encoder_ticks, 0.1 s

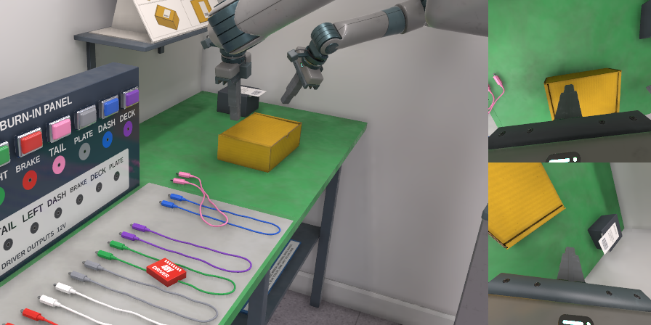R joints 40 47 -73 100 20 -68 5, 637 -335 110, 51 -17 -84, 70 -48 52, 0. L joints 57 4 -78 62 61 -73 66, 647 -76 118, 2 -18 -98, 18 -97 18, 0. Torso joints 930. Base. Camera -193 1144 629, 50 -77 -40, -82 -57 7
2508,2579,1220,3181,2278,1280,2109,0,2697,2088,1160,2749,2746,1216,2801,0,930,0,0,2048

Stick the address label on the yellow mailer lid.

2513,2586,1178,3102,2111,1382,2032,0,2697,2087,1160,2748,2745,1217,2802,1,930,0,0,2048
